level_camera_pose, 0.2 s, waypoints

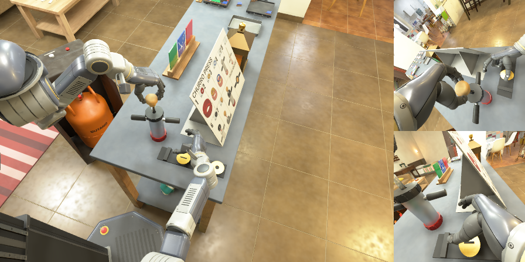R -33 810 467, -65 63 43, 52 -4 85, 86, tips 15 -4 124, 23 97 125, 6 97 125, -10 40 66, -22 39 60. L -137 626 535, 1 100 0, -87 1 -49, 35, tips 14 -20 124, 25 -70 125, 7 -70 125, -10 -43 56, -22 -41 51. Base. Camera 874, 3 84 54, 100 -3 0
R492702367435563543552496585086t500500500i500500500m500500500r500500500l500500500 L466657384501600500413501451035t500500500i500500500m500500500r500500500l500500500 B500500500

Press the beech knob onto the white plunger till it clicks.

Rt500499500 L466659384501600500413500451020t504461486i497519494m499518493r500501501
